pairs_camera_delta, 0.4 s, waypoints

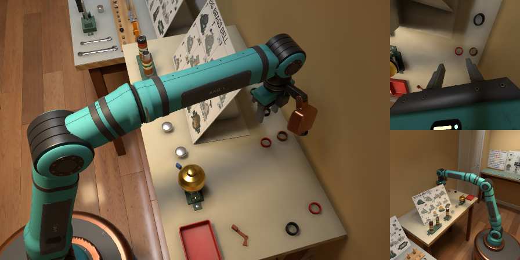R 212 -49 1025, 0 58 82, 79 -50 35, 50. Camera 959, 0 -58 -81

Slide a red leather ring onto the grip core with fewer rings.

position x=+22 y=+72 z=+97 rotation rx=+0.0 ry=+5.3 rz=+7.4
